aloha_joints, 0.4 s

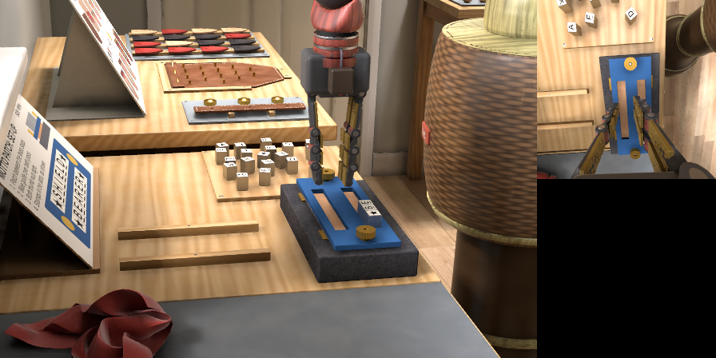R joints -40 16 40 99 1 26 -58, 402 318 93, -1 0 -100, -99 -14 1, 28. Torso joints 261. Camera 527 1555 555, -2 -93 -36, -100 2 1
[-0.703, 0.285, 0.693, 1.719, 0.013, 0.449, -1.017, 0.22, 0.261]

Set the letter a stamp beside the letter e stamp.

[-0.519, 0.302, 0.685, 1.695, -0.003, 0.461, -1.166, 0.22, 0.261]
